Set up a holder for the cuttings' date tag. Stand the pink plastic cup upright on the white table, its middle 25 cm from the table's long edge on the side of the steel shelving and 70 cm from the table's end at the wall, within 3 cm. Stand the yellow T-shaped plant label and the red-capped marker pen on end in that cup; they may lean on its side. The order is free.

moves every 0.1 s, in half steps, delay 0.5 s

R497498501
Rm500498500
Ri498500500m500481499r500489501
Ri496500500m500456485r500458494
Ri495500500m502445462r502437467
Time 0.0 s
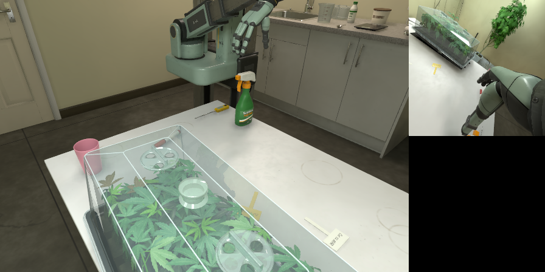C531 R542553471500600500421500438096t515488623i521606624m504606625r487607622e549512510

Rm502459456r503449447
Ri498500500m502482469r502478457
Rr501496479
Rm500499494r500499493
Ri499500500m500500495r500500495
R495506490t500503501i500496501
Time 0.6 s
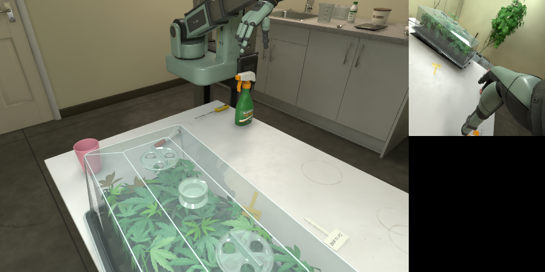C531 R542553471500600500421500438073t515488623i516605624m505548591r489543591e549512511

R495518475499496497500t500507501i500493501
R493536449497492497500t500510501i500491501
R492556424494488493500t500511500i500490500
R490572405492486493500t500509499i500490496
R489582391493484491500t500509494i500490491
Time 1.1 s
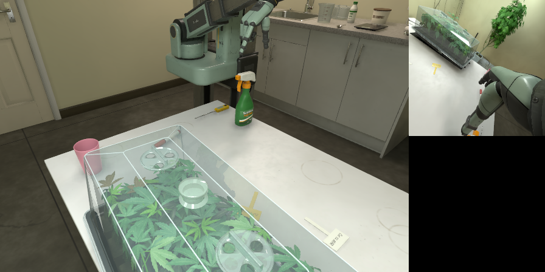C531 R542553471500600500421500438070t515488623i515604624m506544575r490540567e549513510

R487588384493484491500t500511488i500490487
R489590381491482490500t501511484i501491486
R489592379491482490500t500510488i500496493
R488592378490482492500t500505494i500496496
R488592378490482492500t499500500i499500500
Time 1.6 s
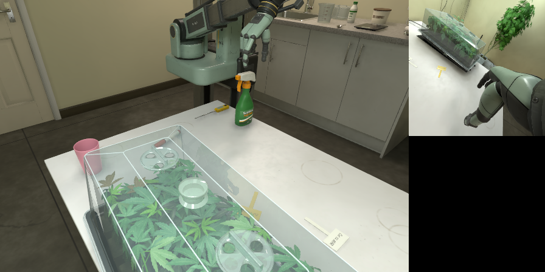C531 R541564458503600497426500433046t515504623i515586621m506544574r490540566e546521501

R488592378490482492500t500502499i501496498m500500499r500500499
R488592378491482490500t500501499i500500499m501500500r501500500
R489592379491482490500t500501499i500500499m500500501r501500500
R488592378491482490500t500501499i500500501m500500501r500500501
R489592379491482490500
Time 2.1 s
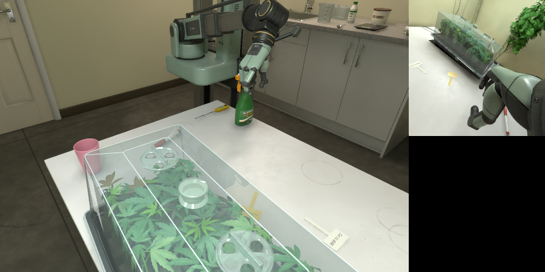C531 R540581435509599493434501425028t516517608i516577608m506544574r490540566e541536484

R488592378491482490500i500499500
R489592379490482492500
R488592378490482492500
R489592379490482492500
R489586387491484490500
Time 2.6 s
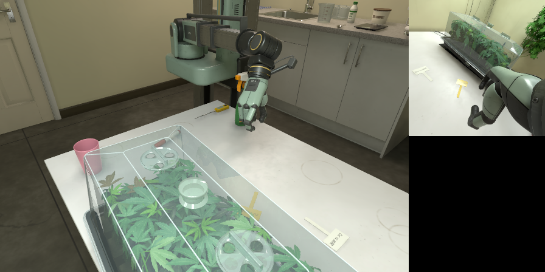C531 R539599412516598490443500418026t516518606i516576608m506544575r490540566e535551465

R491574403492486493500
R492560418492488493500
R492550431493490495500
R494542442496492494500
R493534455497494497500
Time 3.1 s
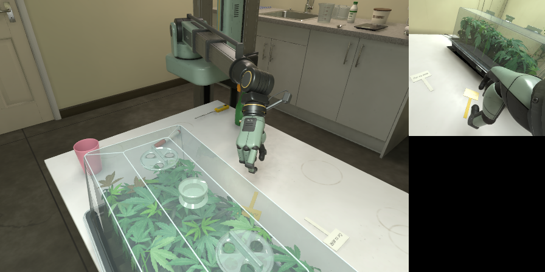C531 R537617389522597487453499412026t516519606i516575608m506544575r490540567e529568446

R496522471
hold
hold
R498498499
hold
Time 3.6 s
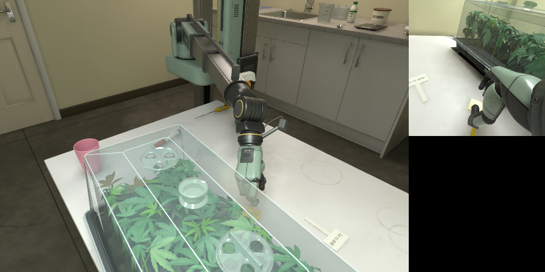C531 R537627375527595485459497409026t516519606i516575608m506544575r490540567e525578434

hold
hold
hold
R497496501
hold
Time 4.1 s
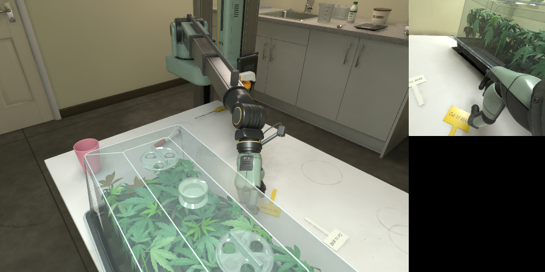C531 R536628373527595485460497408026t516519606i516575608m506544575r490540567e525580432

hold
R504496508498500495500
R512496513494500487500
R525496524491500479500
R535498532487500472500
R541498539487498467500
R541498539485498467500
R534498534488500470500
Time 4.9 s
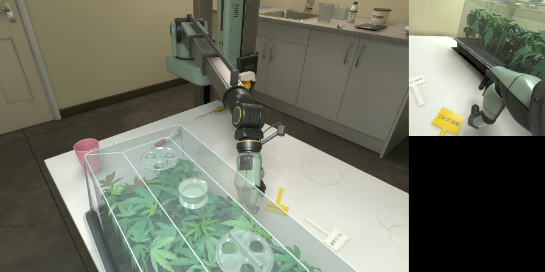C531 R537628374529594484460497409026t516519606i516575608m506544575r490540567e524580433

R527498525489500477500
R515498516493500485500
hold
hold
R499498502
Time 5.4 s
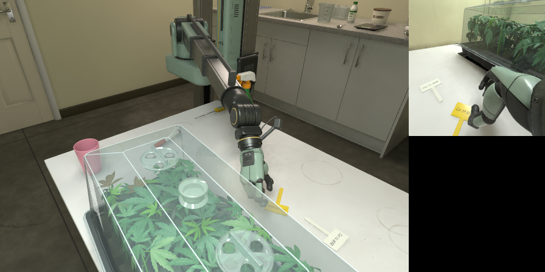C531 R545628380546586476460496409026t516519606i516575608m506544575r490540567e524584442

hold
hold
R500518500
R500538500
R500552500
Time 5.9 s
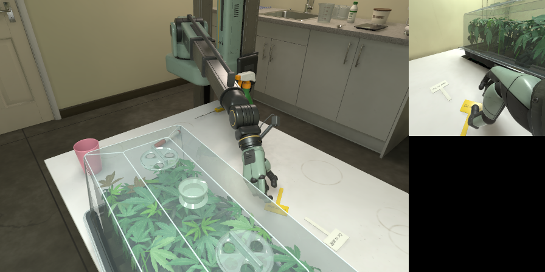C531 R547628382551582474460496409026t516519606i516575608m506544575r490540567e524586445

R498556499
R498552499
R497546501
R498530499
hold
hold
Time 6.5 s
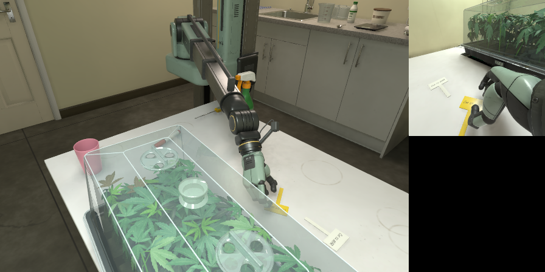C531 R548634381551582474460496409026t516519606i516575608m506544575r490540567e524591445

Rt500501500i500498500
Rt501504500i501495500
Rt501507500i501492500
Rt500510500i501490500
Rt500508500i501495500
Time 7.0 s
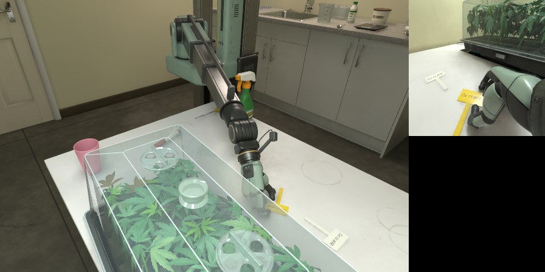C531 R548640381552582474460496409026t516519606i516575608m506544575r490540567e524597445

Rt498498500i500498499r500500499
Rt499499499i501496497m500500497r500500497
Rt499500499i501495497
R499498502t499503499i501494498m500500497r500500497
R499488502m500500497r500500497
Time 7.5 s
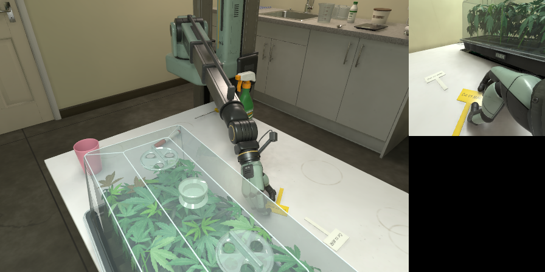C531 R548640381551582474460496409018t518524607i517570609m506544575r490540567e524597445

R499476502m500500497r500500497
R497466501m500500497r500500497
R497462501t499501499i500496499m500500497r500500497
R497470501r500501498
Rr500501500
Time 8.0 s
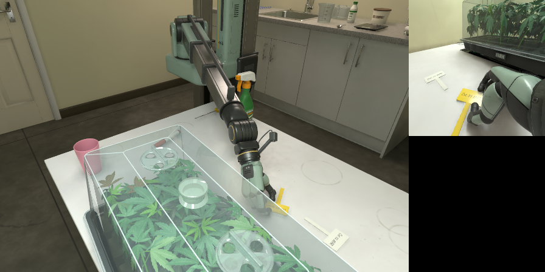C531 R548640381551582474460496409019t518523606i517569608m506544571r490540563e524597445

hold
hold
hold
R488498515500504500500m500500501r500500501
R476498531500508500500
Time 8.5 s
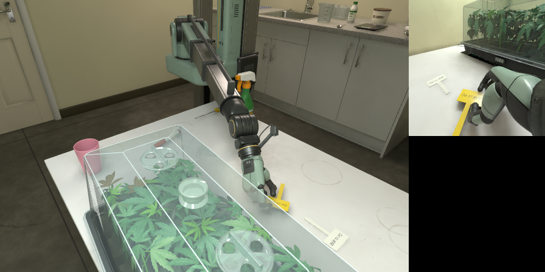C531 R548635381551582474460496409019t517523607i517569608m506544567r490541559e524592445

R454498560500514500500
R436498581500518500500
R423498599500522500500
R415498609500524500500
R413498615500526500500
R411498619500526500500
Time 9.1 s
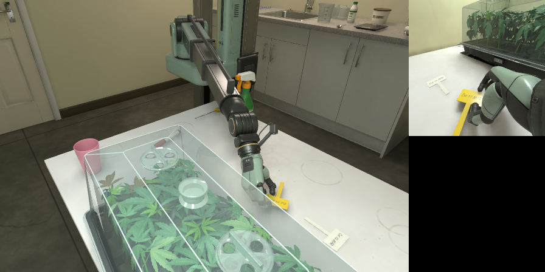C531 R546635384551582473458496410019t517522607i517569608m506544568r490541560e522592449

R411498619502526501500
R411498619502526501500
R409498618502528501500
R412498617500526500500
R420500607500524500500
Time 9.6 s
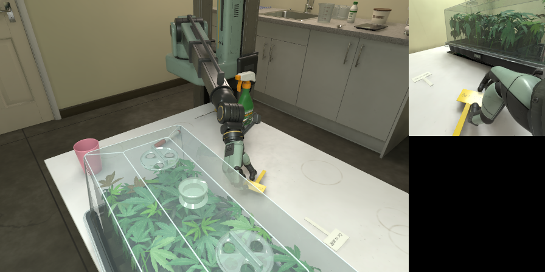C531 R531635402546582466445496417019t517522607i517569608m506544568r490541560e514591471

R430502591500520500500t500502499r500500499
R446508570500516500500
R460516549500512500500t500501499
R476524530
R487528517i501497499r500500501
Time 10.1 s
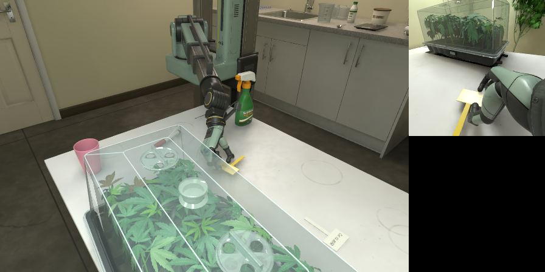C531 R514634424540582459431497427019t517522607i517569608m506544568r490541560e505590493

R493522506t500501500i500499500r500500501
R497512503t500500501i500501500r500500499
Rt500499500r500500499
Rt500498500i500502500
Rt499496500i499505500m500500503r500499503
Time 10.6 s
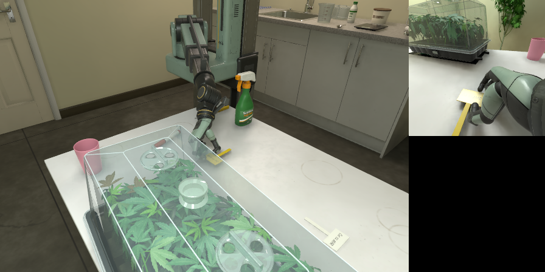C531 R506637436536582455425497434019t517522607i517569608m506544568r490541560e502593503

Rt499496500i499506500m500500504r500499505
Ri499504499m500500505r500499505
hold
Rm500500502r500500502
Rm500500501
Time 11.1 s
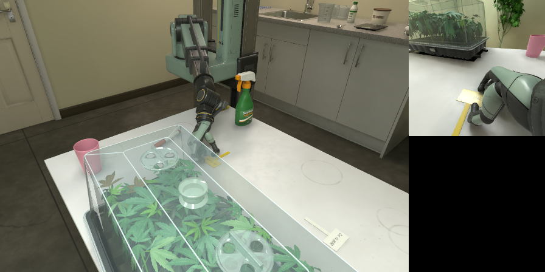C531 R505640436536582455425497434021t517521607i517570608m506544568r490541559e502594503

Rm500500501
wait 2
R498484499500496500500
R496472499500490500500
R495464496502478501500
R494466493502466501500t500499500i500502500
R493472491502456501500t499495503i499505503
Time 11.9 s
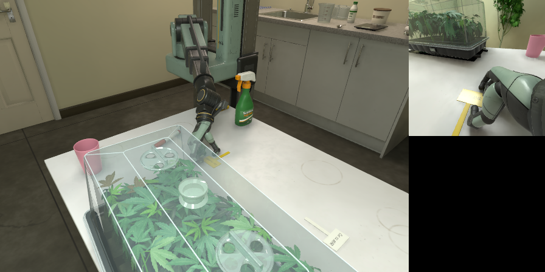C531 R505640436536582455425497434027t517518607i516575608m506543574r490540566e502594503

R491476490500452500500t499492508i499508508
R491480490500450500500t499493509i500505508
R492482488497448501500t499496506i500504506
R492484488499448502500
R493486489500446500500t500499501
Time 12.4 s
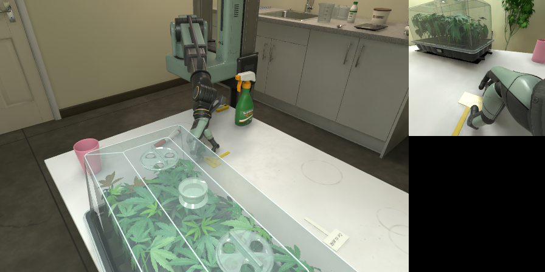C531 R505635436541583462435497424029t516516607i516578608m506544574r490540566e497590502

R495488490500446500500
R495490490498446499500
R496490488498446499500
R494490487500448500500
R494490487500448500500
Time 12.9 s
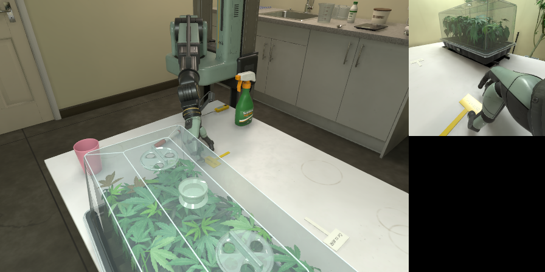C531 R504632434551583478463497407040t515509616i515585617m506544574r490540566e485587497

R493490489500448500500
R495490490500446500500
R495490490500446500500
R495490490500446500500
R495490490500448500500
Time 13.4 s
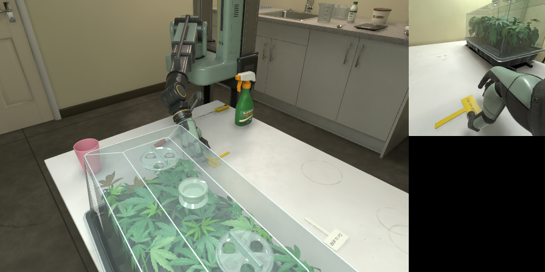C531 R504631432555583496497498400041t515508617i515585617m506544574r490540566e475587487

R495492490500448500500
R498492489502448501500
R498492489502450501500
R497492490502454501500
R496492492500462500500
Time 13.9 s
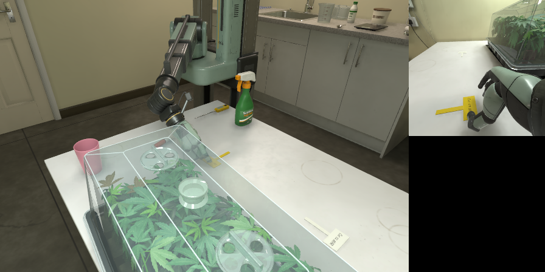C531 R503629431553584515531498405041t515508617i515585617m506544574r490540566e468586473

R498494495500470500500
hold
hold
hold
R497498501
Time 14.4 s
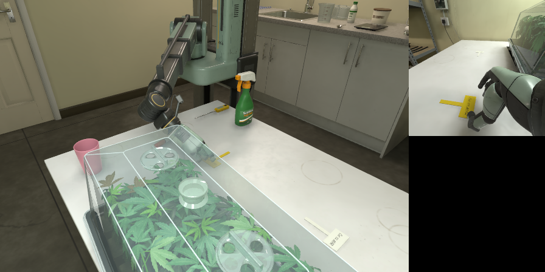C531 R503628430545584531559498419041t515508617i515585617m506544574r490540566e464585459

hold
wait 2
R506514507
R513530511
R518546515500502500500
R518550515
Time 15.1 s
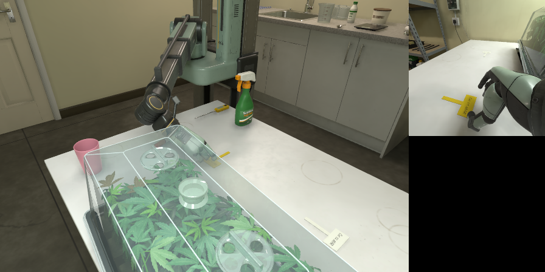C531 R502628429542584535565498424041t515508617i515585617m506544574r490540566e464585455

R514548514
R509542510
R504528506
hold
Rt498502497i500498497
Rt497506492i500495492
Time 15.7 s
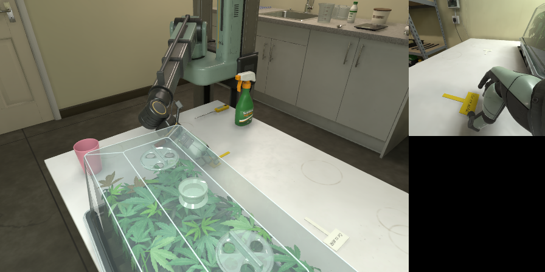C531 R505635431542584534565499424041t515508617i515585617m506544574r490540566e466591458

Ri500494493
Rt498506494i500495494
Rt498501501i500498500
Rt498503502i500494501m500500499r500500499
Rt499504502i501492501m500500497r500500497
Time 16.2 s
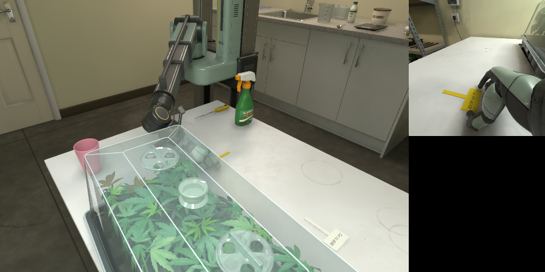C531 R506638432542584534565499424040t518509614i516584615m506544574r490540566e467594458

R497488501t499505501
R499476502i501492498m500500497r500500497
R499464502t499506499m500500497r500500497
R499458502
R497468501i500494498m500500497r500500497
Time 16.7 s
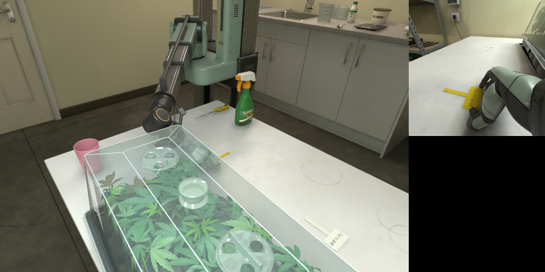C531 R506639432542584534565499424034t517513610i515582611m506544574r490540565e467594458

hold
Rm500500497r500501497
hold
Ri501494499m500500497r500501498
hold
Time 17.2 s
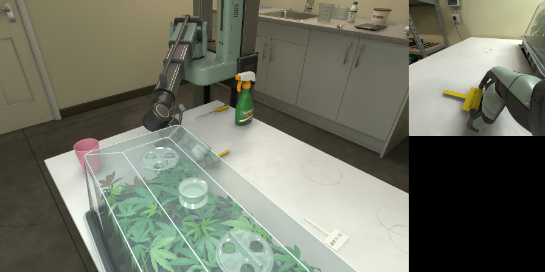C531 R506635432542584534565499424035t516512611i515580611m506544569r490540560e467590459

R496496500
R481486499497500503500m500501498r500502499
R463474497493500508500
R436456495486498514500
R413442493480498518500
R394430493476496525500
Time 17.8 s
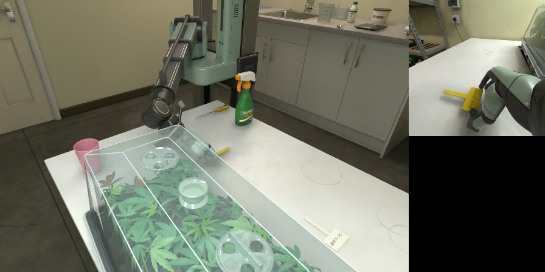C531 R506633432542584534565499424035t516512611i515581610m506544564r490541557e467589459

R381424492472496528500
R375420492471496532500
R372420493469496531500
R371422493469496533500
R371422493466496534500
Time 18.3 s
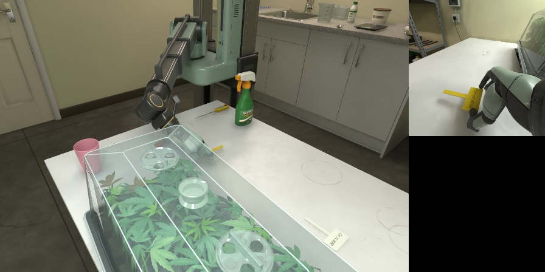C531 R496627431536589528565498424035t516512611i515581610m506545562r490543556e460580460

R371426493465496536500
R374428494465496538500
R377432493465496538500
R382438495463494537500t501507499i500494499
R387442494462494539500
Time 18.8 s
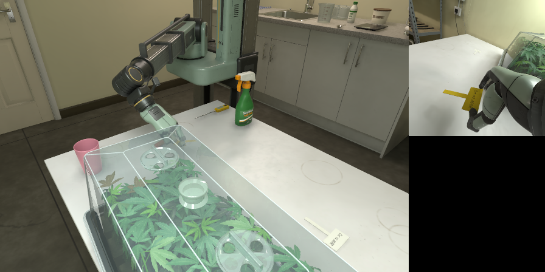C531 R473613429517598511568496427035t516512611i515581610m506545562r490543556e447563466

R393448496462494539500
R397452496462496539500
R401458497465496538500
R405464497463496537500
R412468497463496537500
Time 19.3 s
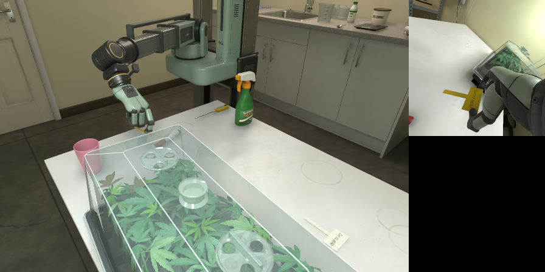C531 R448601426493599487571496430035t516512611i515581611m506545562r490543556e437552474

R416474497462496539500
R422478499465496538500
R428484499465496538500
R436488500466496534500
R449494498472498528500
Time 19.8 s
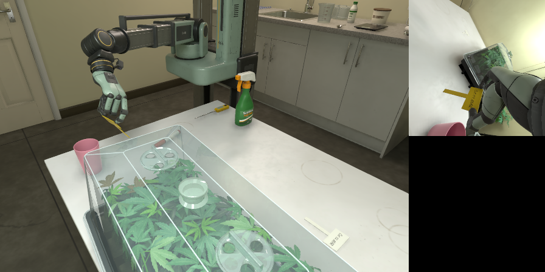C531 R429592424471588464574497433035t517512611i515581611m506545562r490543556e430549483

R461496501479498522500
R477498500486500514500
hold
hold
hold
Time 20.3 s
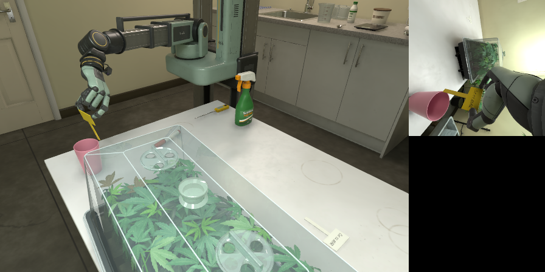C531 R414588423453568444576500436035t517513611i515581611m506545562r490543556e426553490

hold
hold
hold
hold
R500500500
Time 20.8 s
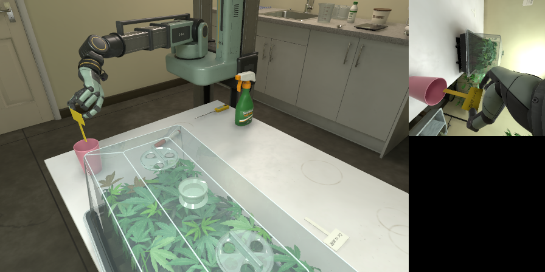C531 R410587422448560439577501436035t517513611i515581611m506545562r490543556e425555492

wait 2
R497518501
R496536505499498502500
R495564507
R495580509
R495580507499500502500
R493570506
R496558505499500502500
R497548503
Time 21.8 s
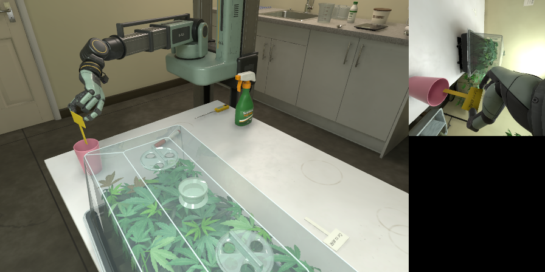C531 R410590422448559439577501436035t517513611i515581611m506545562r490543556e425557492

R499544502
R499540502
R497538501
R499534502t500505499i500496500
R499522502t500502500i500499500
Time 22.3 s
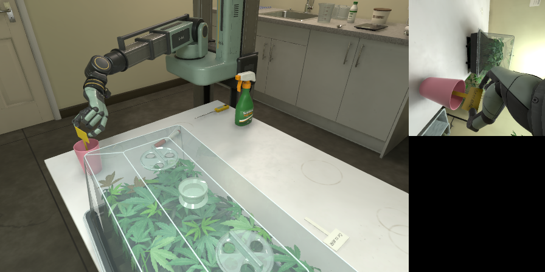C531 R409605423447558438577502436035t517513611i515581611m506545562r490543556e425570493

R500510504t500500501i500500501
Rt500499501i500501501
Rt500499502i500501502
Rt500498502i500502503m500499503r500499503
Rt499498502m500499506r500497506
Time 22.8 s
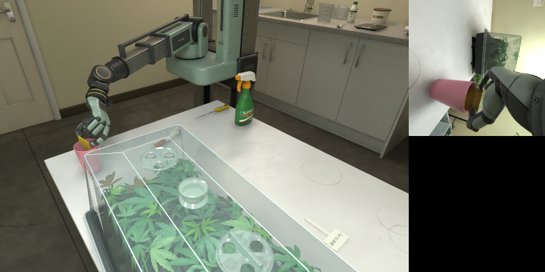C531 R409612424447558438577502436035t517513611i515581611m506545562r490543556e425576493

Rr500497507
Rm500500506r500498506
R501498503t499500500m500500506r500500504
R504490506m500500505r500500503
R508478512m500500503
